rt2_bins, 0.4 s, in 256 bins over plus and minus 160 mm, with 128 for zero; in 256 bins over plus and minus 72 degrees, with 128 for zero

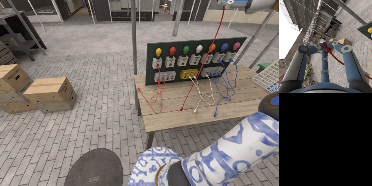R 540 -147 744, 62 78 1, 0 1 -100, 11, tips 0 -12 145, 15 5 147, -13 5 146. Base. Head 0 46. Camera 20 150 774, 70 0 -72, 0 -100 0

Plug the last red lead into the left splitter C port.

0 128 128 128 128 128 128 255 128 128 128 128 128 128 128 128 128 162 52 137 128 128
